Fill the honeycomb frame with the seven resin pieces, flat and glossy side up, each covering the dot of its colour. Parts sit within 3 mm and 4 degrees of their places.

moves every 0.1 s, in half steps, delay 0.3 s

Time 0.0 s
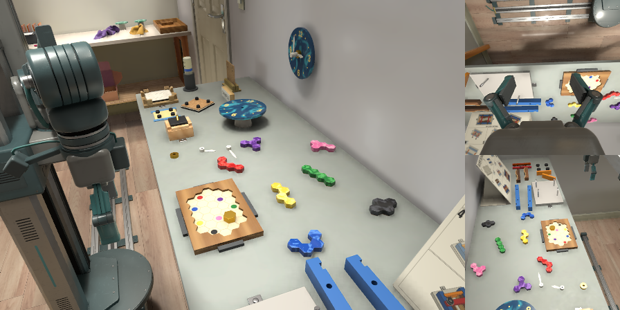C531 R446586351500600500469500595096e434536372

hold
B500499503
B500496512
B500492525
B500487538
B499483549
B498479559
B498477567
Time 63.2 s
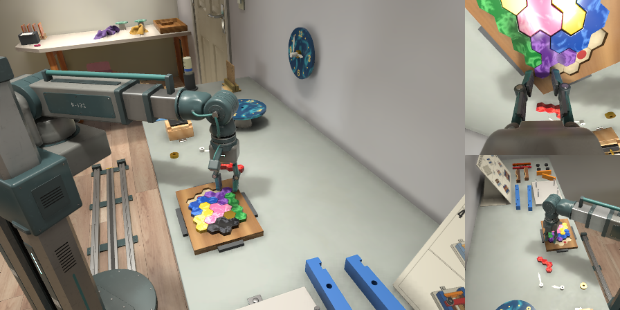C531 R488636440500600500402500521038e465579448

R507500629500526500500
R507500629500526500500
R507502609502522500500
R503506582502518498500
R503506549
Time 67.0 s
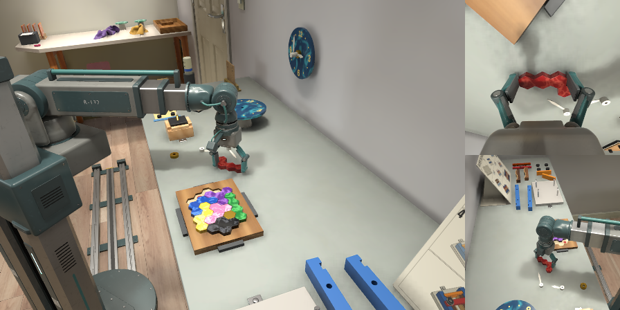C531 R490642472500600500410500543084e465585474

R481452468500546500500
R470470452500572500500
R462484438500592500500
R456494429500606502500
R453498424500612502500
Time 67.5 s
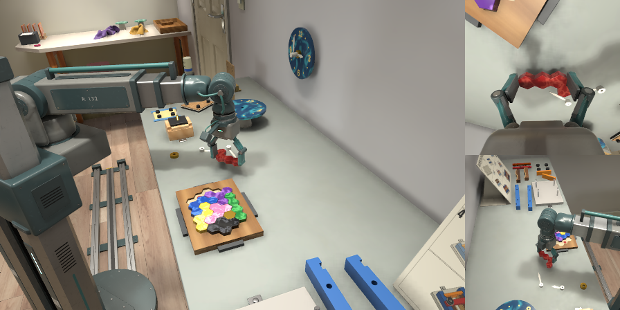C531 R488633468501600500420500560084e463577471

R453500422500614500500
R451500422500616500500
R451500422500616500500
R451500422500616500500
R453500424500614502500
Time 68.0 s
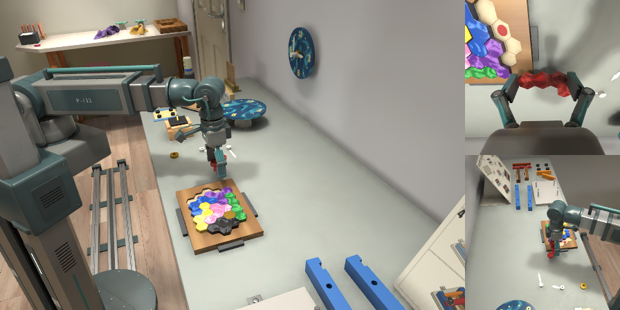C531 R479632454500600500481500598084e455576460

R456502429498608502500
R464506443498590502500
R473512457498568500500
R483514472500542500500
R492514486500522500500
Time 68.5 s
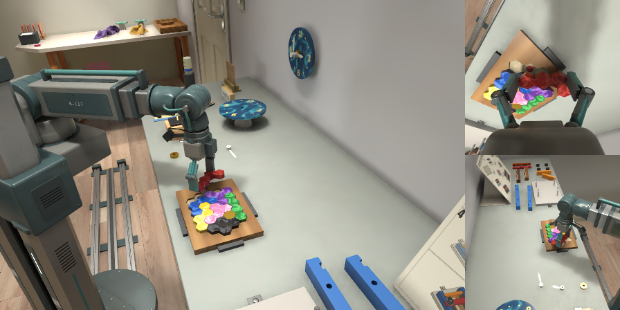C531 R470633440500600500552500585084e447577449

hold
hold
hold
hold
R500502500
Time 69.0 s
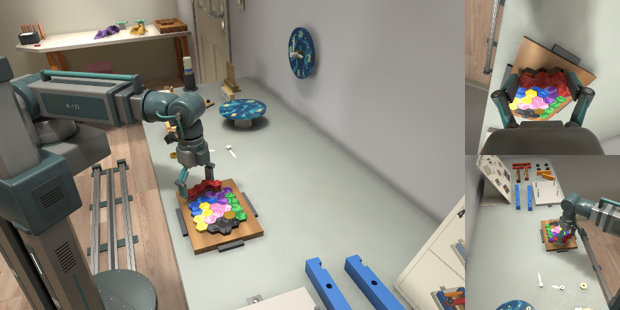C531 R468635436500600500567500574084e445578446

R500506500
R500510500
R500512500
R500512500
R500512500
R500512500
R500514500
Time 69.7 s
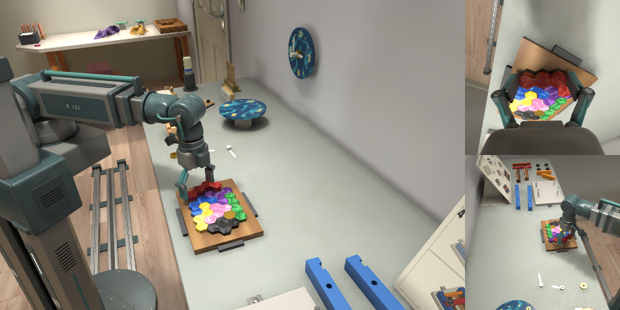C531 R468637436500600500567500574084e445580446

R500514500
R500514500
R500510500
hold
hold
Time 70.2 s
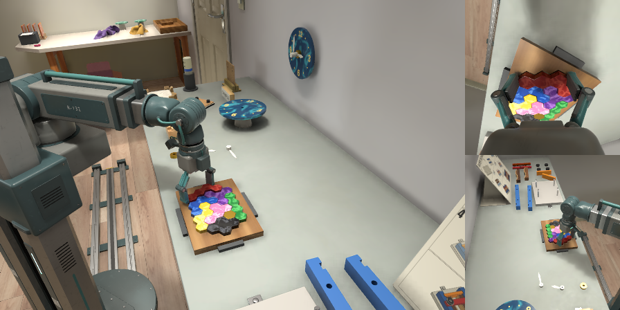C531 R468639436500600500567500574084e445582446

hold
R500500500500502500510
R500500500500502500507
hold
R500500500500500500500
hold
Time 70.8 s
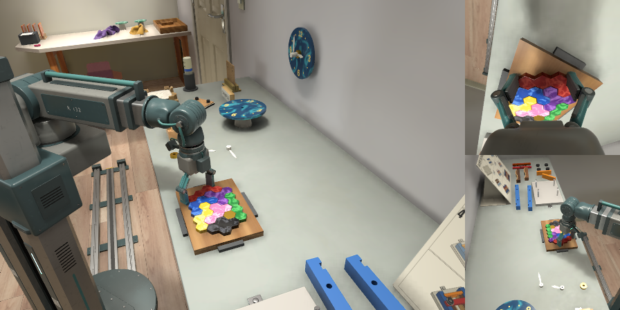C531 R468640436500600500567500574088e445582446

hold
R500496500
R500488500
R500466500
R503442494500500500505
R513414474
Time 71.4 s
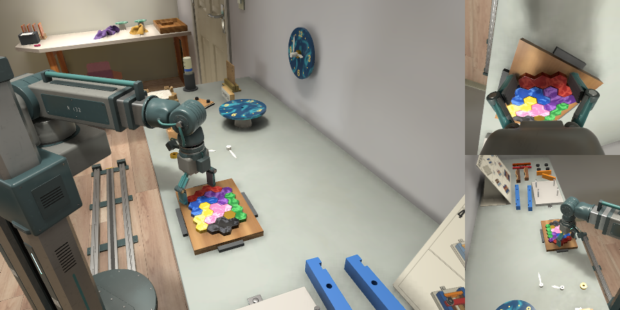C531 R468640436500600500567500574092e445582446

R528396446
R552382402
R571378366
R578386348
R576402351
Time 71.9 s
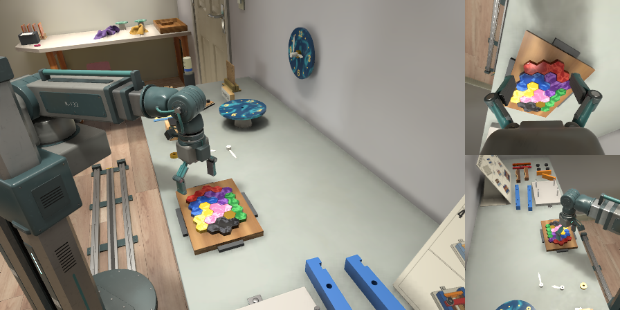C531 R470626432500600500567500574096e449569440

R558428382
R539454422
R522476459
hold
R503496492
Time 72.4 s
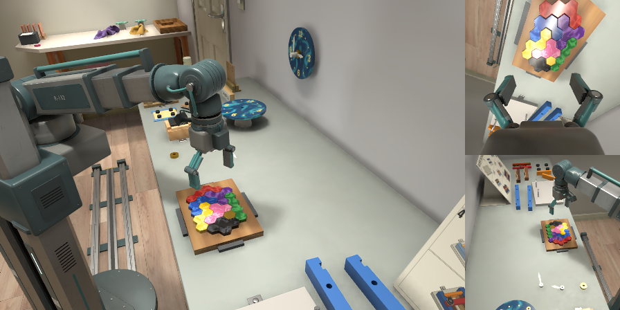C531 R484607406500600500567500574096e463554418

hold
hold
hold
hold
hold
